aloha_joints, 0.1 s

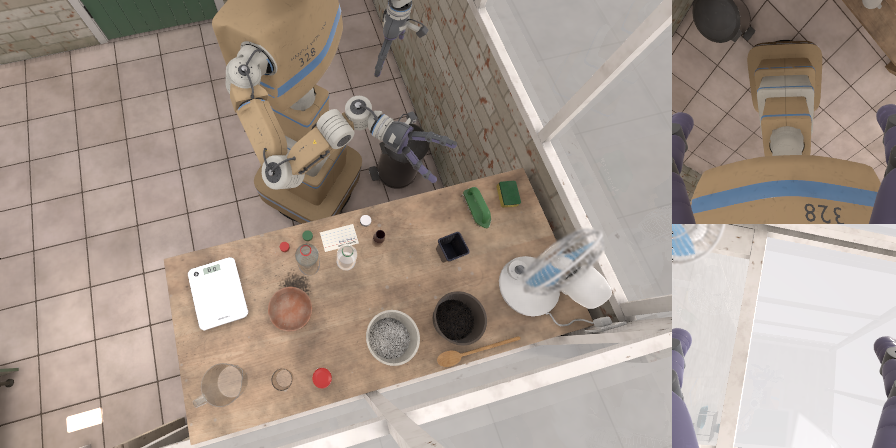R joints 73 39 -40 108 -32 -69 74, 618 -291 1430, 100 -10 3, -1 13 99, 126, tips 0 -74 146, 0 74 147. L joints 159 -19 -137 66 -21 85 -65, 347 -6 1351, 0 0 -100, 0 -100 0, 126, tips 0 75 146, 0 -74 147. Torso joints 623. Camera 608 -794 2291, -14 27 -95, 87 50 1
[2.772, -0.327, -2.395, 1.156, -0.374, 1.490, -1.142, 1.00, 0.000, 0.075, 0.146, 0.000, -0.074, 0.147, 1.271, 0.681, -0.693, 1.893, -0.565, -1.206, 1.286, 1.00, 0.000, -0.074, 0.146, 0.000, 0.074, 0.147, 0.623]

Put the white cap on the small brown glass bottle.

[2.772, -0.327, -2.396, 1.156, -0.374, 1.489, -1.142, 1.00, 0.000, 0.075, 0.146, 0.000, -0.074, 0.147, 1.158, 0.777, -0.878, 1.997, -0.743, -1.164, 1.153, 1.00, 0.000, -0.074, 0.146, 0.000, 0.074, 0.147, 0.623]
